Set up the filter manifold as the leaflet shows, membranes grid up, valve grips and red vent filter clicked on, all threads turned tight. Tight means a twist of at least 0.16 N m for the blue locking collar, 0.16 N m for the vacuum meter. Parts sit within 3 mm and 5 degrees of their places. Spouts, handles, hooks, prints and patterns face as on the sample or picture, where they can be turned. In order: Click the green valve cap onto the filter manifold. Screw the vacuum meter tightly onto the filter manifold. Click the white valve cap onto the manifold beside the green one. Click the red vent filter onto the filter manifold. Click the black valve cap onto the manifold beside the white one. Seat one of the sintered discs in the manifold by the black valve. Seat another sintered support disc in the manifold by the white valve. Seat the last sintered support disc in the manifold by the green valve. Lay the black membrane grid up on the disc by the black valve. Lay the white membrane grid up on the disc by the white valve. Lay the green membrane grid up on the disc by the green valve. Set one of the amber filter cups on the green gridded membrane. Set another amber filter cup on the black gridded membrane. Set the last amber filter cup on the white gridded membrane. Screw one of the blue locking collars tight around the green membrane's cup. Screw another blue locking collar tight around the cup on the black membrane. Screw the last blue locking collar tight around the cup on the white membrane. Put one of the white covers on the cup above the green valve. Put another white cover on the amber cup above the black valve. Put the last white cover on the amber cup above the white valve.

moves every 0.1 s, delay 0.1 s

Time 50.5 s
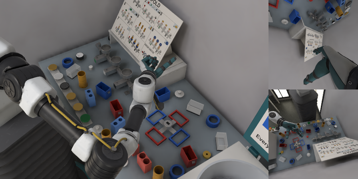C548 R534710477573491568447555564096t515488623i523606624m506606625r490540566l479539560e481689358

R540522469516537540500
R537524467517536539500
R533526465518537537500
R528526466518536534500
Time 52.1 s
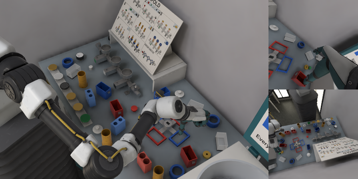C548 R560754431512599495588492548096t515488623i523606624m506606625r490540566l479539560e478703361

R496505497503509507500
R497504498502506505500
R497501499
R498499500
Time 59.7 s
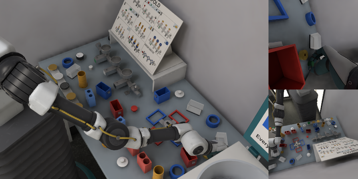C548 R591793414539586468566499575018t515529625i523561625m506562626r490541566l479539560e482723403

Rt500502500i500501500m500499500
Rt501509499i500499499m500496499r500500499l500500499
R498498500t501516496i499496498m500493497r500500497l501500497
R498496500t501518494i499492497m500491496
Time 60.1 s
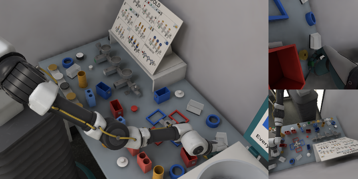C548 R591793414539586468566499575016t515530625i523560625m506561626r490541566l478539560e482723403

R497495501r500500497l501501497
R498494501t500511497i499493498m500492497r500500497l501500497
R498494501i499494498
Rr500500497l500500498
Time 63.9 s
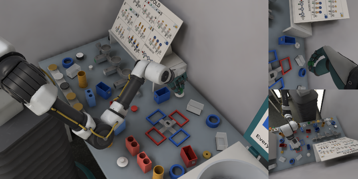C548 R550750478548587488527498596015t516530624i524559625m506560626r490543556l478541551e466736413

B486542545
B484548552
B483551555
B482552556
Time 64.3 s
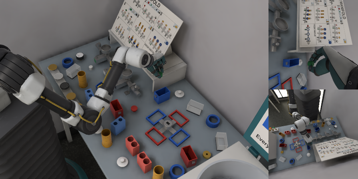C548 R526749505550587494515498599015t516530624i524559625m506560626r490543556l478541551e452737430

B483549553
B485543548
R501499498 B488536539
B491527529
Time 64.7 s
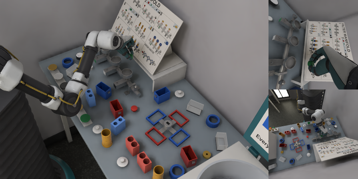C548 R493749534550587501500499600015t516530624i524559625m506560626r490543556l478541551e432736447

B495515516
hold
hold
hold
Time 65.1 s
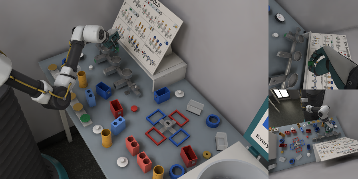C548 R480749543550586504494499600015t516530624i524559625m506560626r490543556l478541551e424736453

hold
hold
hold
hold
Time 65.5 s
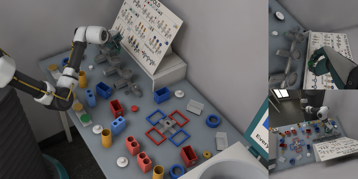C548 R481749542550587504494498600015t516530624i524559625m506560626r490543556l478541551e424736453

hold
hold
R494501504500499500500
R486504509500497500500
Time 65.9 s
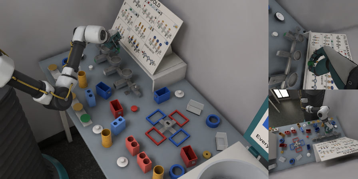C548 R481749542550587504494498600015t516530624i524559625m506560626r490543556l478541551e424736453

R477509516500494500500
R470514522500492500500
R465518526500490500500
R463518528500490500500
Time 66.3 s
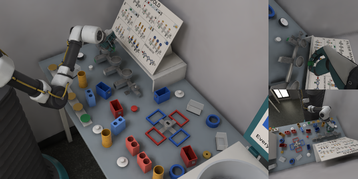C548 R473753549549587508486499599015t516530624i524559625m506560626r490543556l478541551e417739458

R463521528500490499500
R464524527501490500500
R469528523501490500500
R474530519500492500500
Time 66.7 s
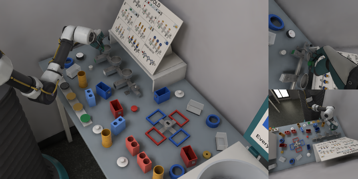C548 R458763561548587515472499596015t516530624i524559625m506560626r490543556l478541551e404741466

R484526511500495500500
R492520504
R497512500
R499506499
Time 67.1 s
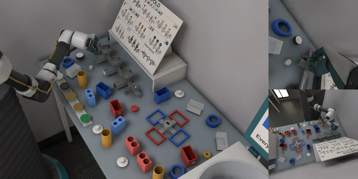C548 R451774567546587519465499594015t516530624i524559625m506560626r490543556l478541551e399742469

R499502499
hold
R499499500
hold
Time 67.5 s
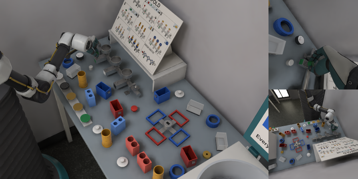C548 R451777567546587519465498594015t516530624i524559625m506560626r490543556l478541551e398742469

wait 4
R498500499
R498503499
R498505499
R498504500
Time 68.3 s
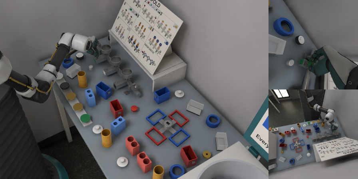C548 R451778567546587519465498594015t516530624i524559625m506560626r490543556l478541551e398742468

R498504500
R499504500
R499504499
R499504499
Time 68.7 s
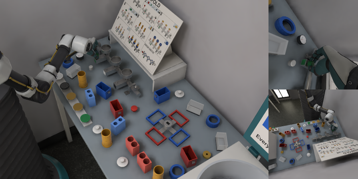C548 R451780567546587519465498594015t516530624i524559625m506560626r490543556l478541551e398742468

hold
hold
Rt500515495i498494498
Rt500516495i498493498m500492497
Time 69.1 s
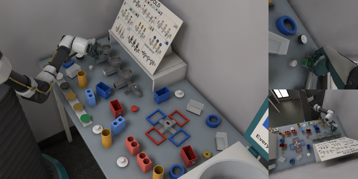C548 R451781567546587519465498594014t515530624i524559625m506561626r490543556l478541551e398742468

Rt500513496i499495498m500493497
Rt501504499i500498499m500497499
R499498499t501498500i501501500m500501500
R500494500499500502500t501497500i500503500m500503500
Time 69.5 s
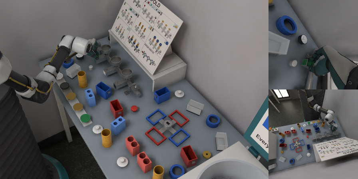C548 R451782567546587519465498594015t515530624i523559625m506561626r490543556l478541551e398742468

R501491500498500506500t500495500i500505500m500504500
R502489501496500511500
R502490501494500515500t500499500i500503500m500503499r500499502l500499502
R502492501493500517500i500502500r500497503l501497503
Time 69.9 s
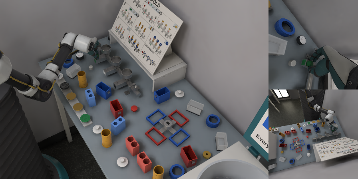C548 R451780567539591516465498594024t515525624i524564625m506565626r490543556l478541551e402740470

R502493501492501518500r500498506l501498505
R502493501493500517500t500501500r500499504
R502493501493500517500i500501500
R502494500495500514500r500500502l500500502
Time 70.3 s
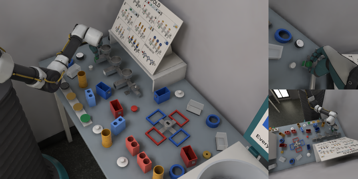C548 R451778567515599506466499594025t515526624i524566625m506567625r490540561l479539556e411733477

R501495500497500509500r500500502
R499497499498500504500r500500502l500500502
Rr500500502
R498498499500500500500r500500502l501500502
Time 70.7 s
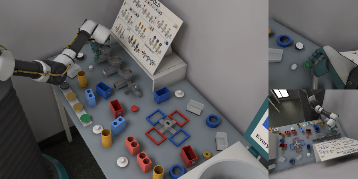C548 R452777567500600500466500594025t515526624i524566625m506567625r490540563l478539558e416728481

Rr500500502
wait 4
R499498499
hold
hold
Rt500505500i500497500m500496500
hold
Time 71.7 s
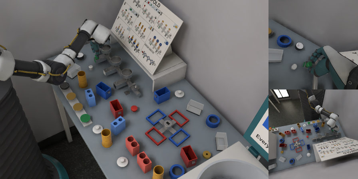C548 R452777567500600500465500594025t515526624i524566625m506567625r490540566l479539560e416728481

Rt500505500m500496500
Rt500504500i500497500m500496500
Rt500504500m500496500
Rt500504500i500497500m500496500
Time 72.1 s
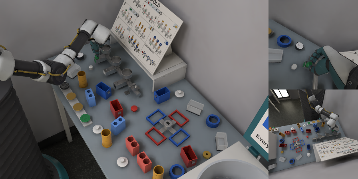C548 R452777567500600500466500594015t515532624i524563625m506562625r490540566l479539560e416728481

Rt500504500i500497500m500496500
Rt500504500i500497500m500496500
Rt500504500i500497500m500496500
Rt500504500i500497500m500496500
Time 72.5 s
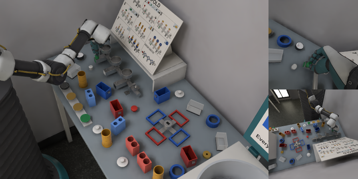C548 R452777567500600500466500594006t515537624i524559625m506557625r490540566l479539560e416728481

Rt500504500i500497500m500496500
Rt500504500i500496500m500496500
R499500500
R499502500i500496500
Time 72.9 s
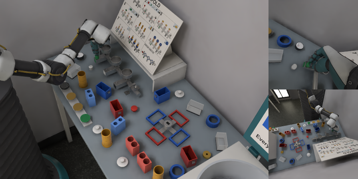C548 R452777567500600500466500594000t516541625i524556625m506552625r490540566l479539560e416728481

R499503499i500496501
R499504499t500503499i499500500m500498499
R499505499t500508497i499498498m500496498r500500499l500500499
R498507499r500500497l500500498
